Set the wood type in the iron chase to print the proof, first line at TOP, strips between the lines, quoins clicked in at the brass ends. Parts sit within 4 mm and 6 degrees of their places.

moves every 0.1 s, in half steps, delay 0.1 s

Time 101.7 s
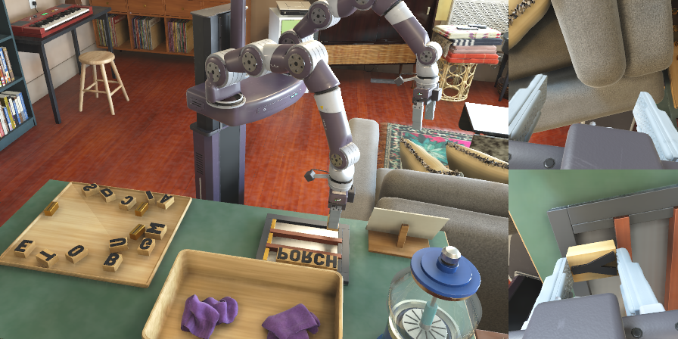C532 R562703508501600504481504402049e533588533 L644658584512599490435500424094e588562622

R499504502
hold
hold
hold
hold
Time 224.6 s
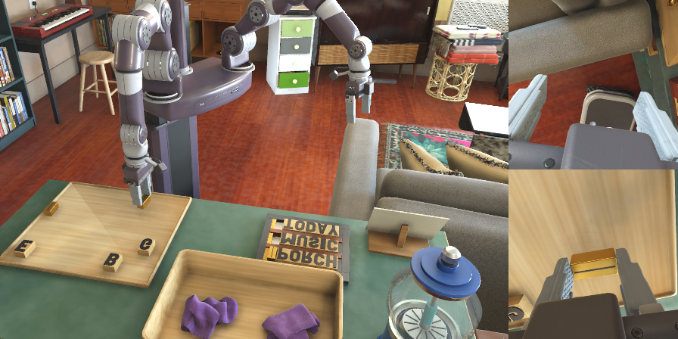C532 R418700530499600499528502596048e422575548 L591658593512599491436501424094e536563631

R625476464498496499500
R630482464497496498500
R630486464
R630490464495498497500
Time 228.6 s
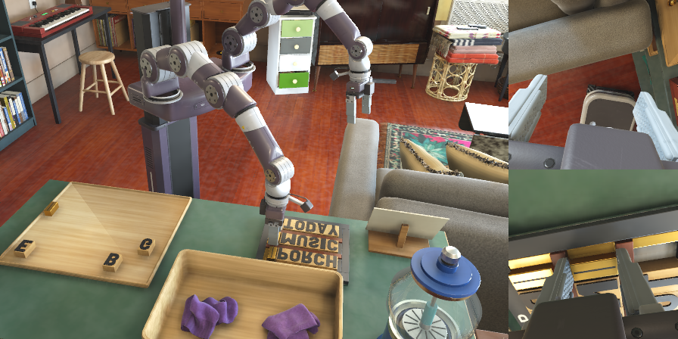C532 R518711498500600499520500598048e478613539 L591658593512599490436500424094e536563631

R499496502
R499494502
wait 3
R499496502500498500510
R499496502500498500509
R498498503
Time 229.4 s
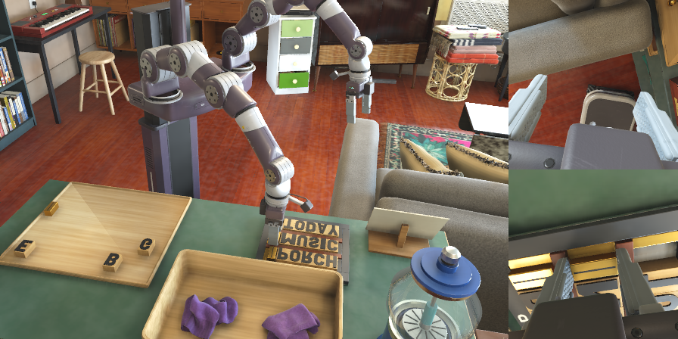C532 R518711498501600499519501598057e478613539 L591658593512599490436500424094e535563631

hold
R498496503
R497478501
R493460500500500500506
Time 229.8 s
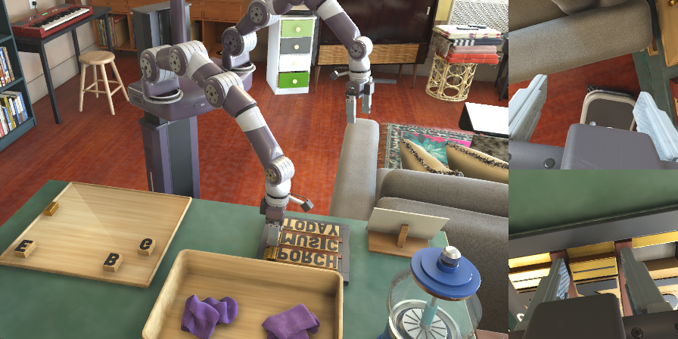C532 R518711499500600500519500598057e478613539 L591658593512599490436500424094e535563631

R471452501
R441456503
R406464502
R381472500502498501500
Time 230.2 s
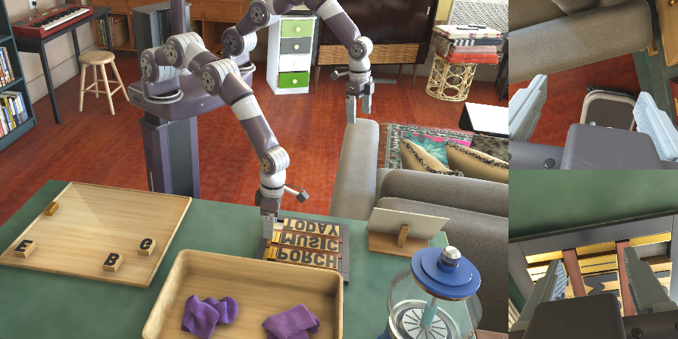C532 R512703499501600499519501598063e475602539 L591658593512599490436500424094e535563631

R370478503
R368482506
R367486508501498503500
R368488510
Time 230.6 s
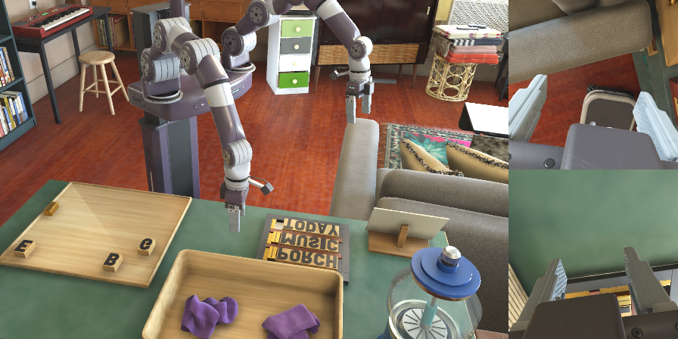C532 R483698499501600500518500598063e457586537 L591658593512599490436500424094e536563631

R367490512
R368492513502498501500
R367494515
R368494518501498503500
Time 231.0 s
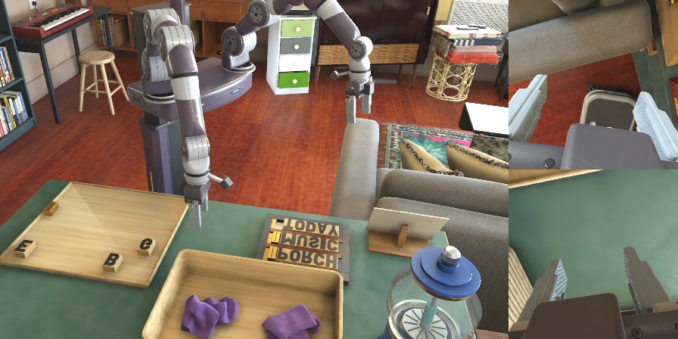C532 R459696501501600500517500599063e446580537 L591658593512599490436500424094e536563631

R368494520
R369496523501498503500
R371498524
R370498526501498503500
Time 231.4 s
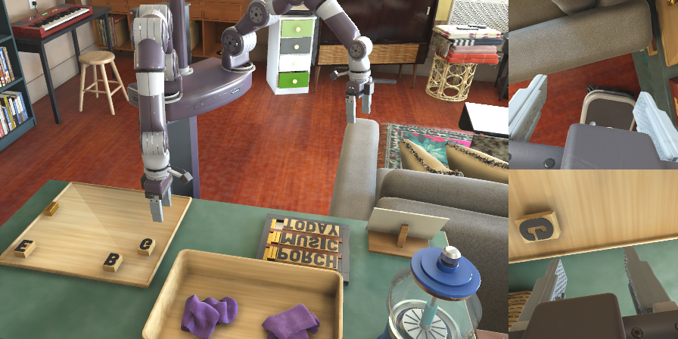C532 R432695505501600500515500599063e429576537 L591658593512599490436500424094e536563631

R370498526
R370498529501498503500
R371500531501498503500
R370502533501498503500
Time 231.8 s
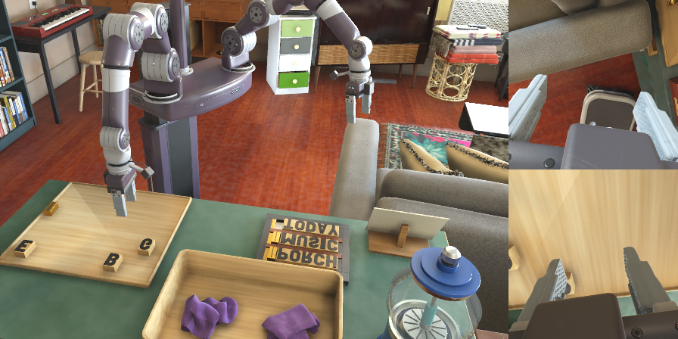C532 R402695511501600500514500599063e408576541 L591658593512599490436500424094e536563631

R370502533501498503500
R371504534501498503500
R371506539501498503500
R373506540501498503500
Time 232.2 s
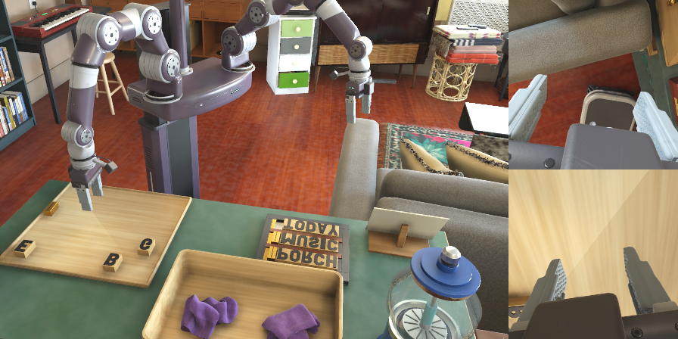C532 R378696517501600500512500599063e395577545 L591658593512599491436500424094e536563631

R377510540
R383512539501498503500
R399516535
R420518529
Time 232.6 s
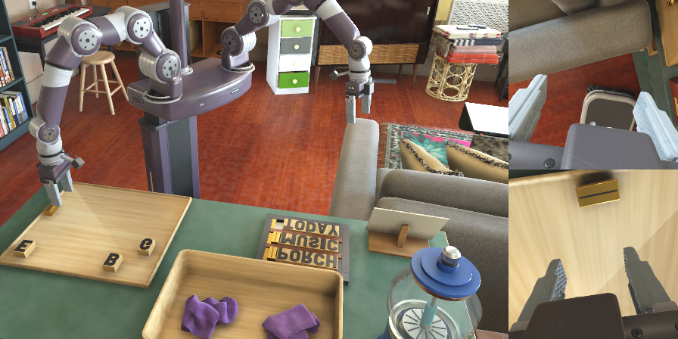C532 R353698525501600500511500599063e380583550 L591658593512599491436500424094e536563631

R452520519
R476518511
R491510506
R496502502
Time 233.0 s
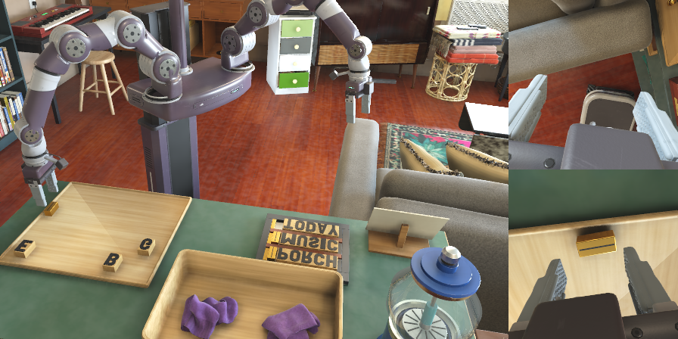C532 R341702529500600501511499599063e373588553 L591658593512599490436501424094e536563631

hold
hold
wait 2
R502498504
hold
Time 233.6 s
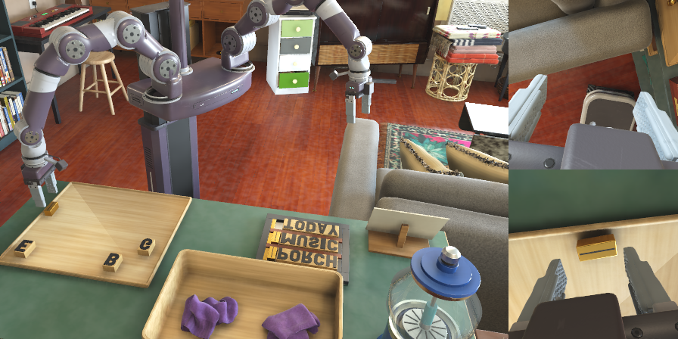C532 R341703529500600501511499599063e373589553 L591658593512599491436501424094e536563631

hold
hold
R497518505498498499496
R495536508
R497538508
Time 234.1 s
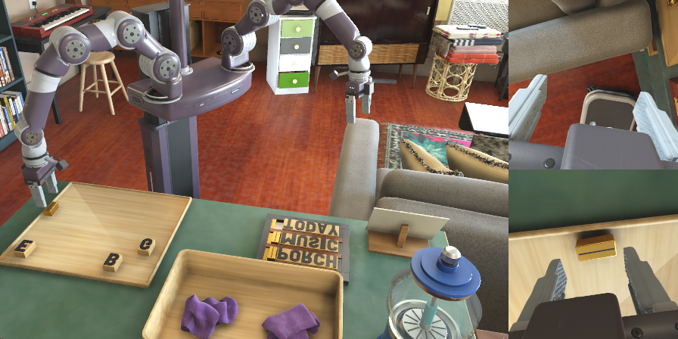C532 R341704529500600500510500599061e372590553 L591658593512599491436501424094e536563631

R500528504
R501518503
R501508503499500502479
hold
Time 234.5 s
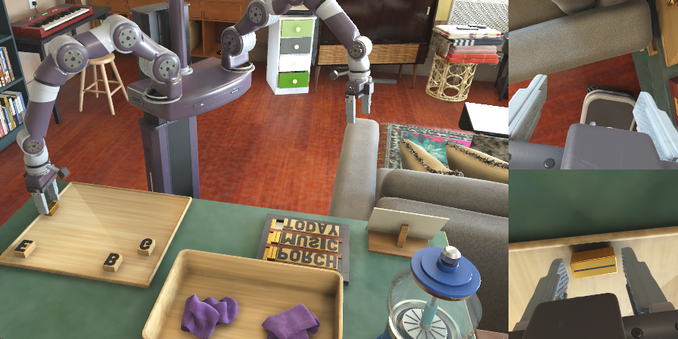C532 R340711530500600500510500599059e370595552 L591658593512599491436501424094e536563631

hold
hold
R502496501
R502478501
R503456499
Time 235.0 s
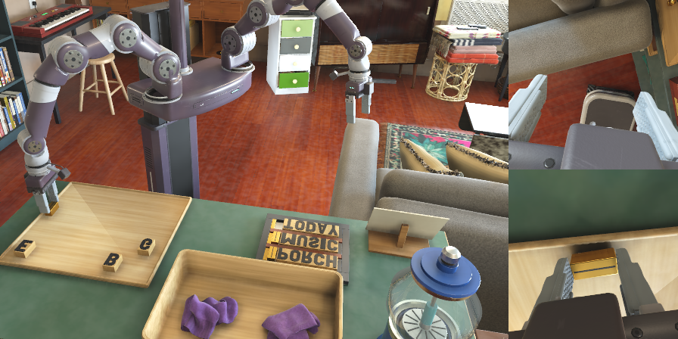C532 R341710530500600500510500599048e371594552 L591658593512599491436501424094e536563631

R521446492
R545450481501502498500
R579460465
R609470456501502498500
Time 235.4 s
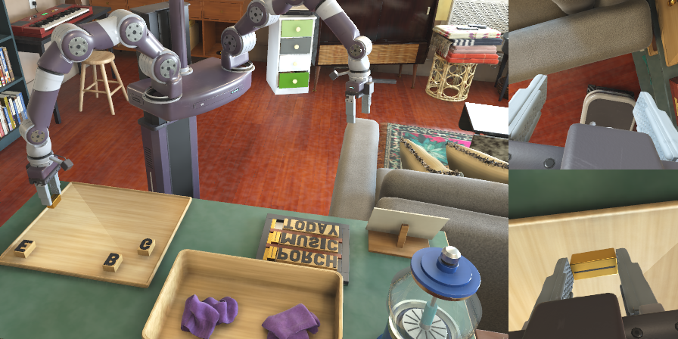C532 R350700525500600500511500599048e378585551 L591658593512599490436501424094e536563631

R624478454
R628482456501502498500
R628486459e579484472 Le500498500
R630490464
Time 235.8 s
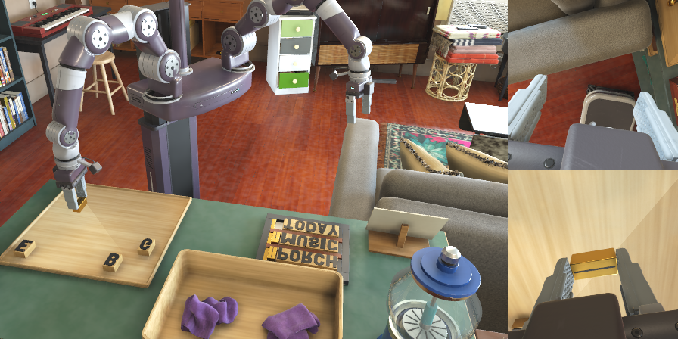C532 R373697516499600501512499599048e390579545 L591658593512599491436501424094e536563631

R630490467499502497500
R633492471
R635492474502502497500
R634494479
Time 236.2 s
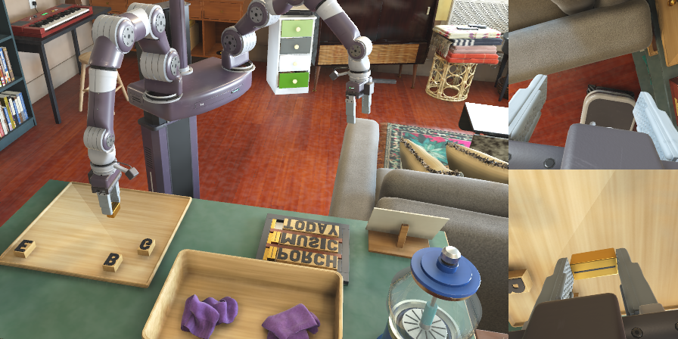C532 R404695508499600502514498599048e412576539 L591658593512599491436501424094e536563631

R634496483
R635496486499502497500
R636496492
R638498496501502498500
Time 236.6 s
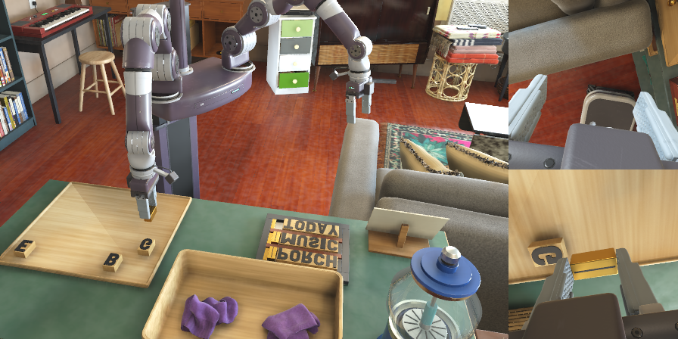C532 R429695505499600502515498599048e425576537 L591658593512599491436501424094e536563631

R637500497502502497500
R638500500
R636500506500502496500
R636500511499502497500
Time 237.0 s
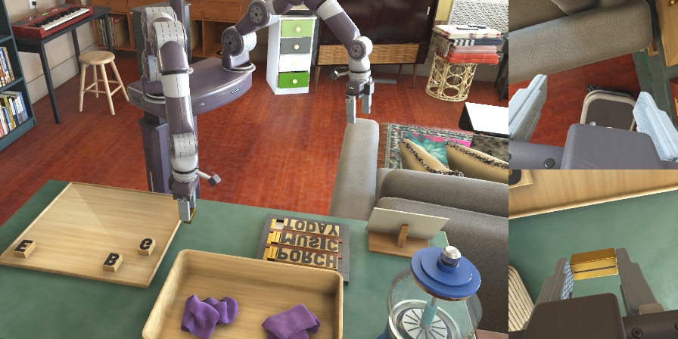C532 R457695504500600503516497599048e443579537 L591658593512599491436501424094e536563631

R637502516501502498500
R636504518
R635506522
R633508526500502496500
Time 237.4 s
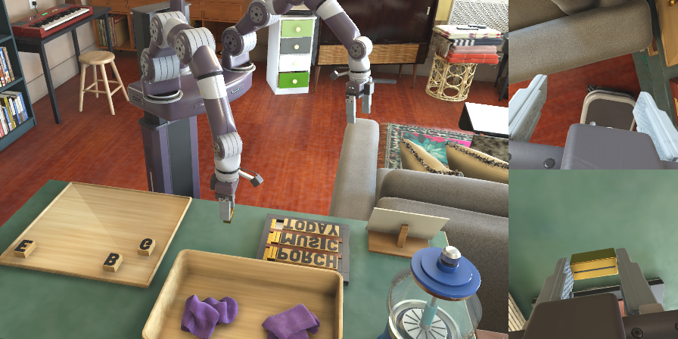C532 R486696507499600504517496598048e460583540 L591658593512599491436501424094e536562631

R630510531
R624512532501502498500
R606516532501502498500
R583522527
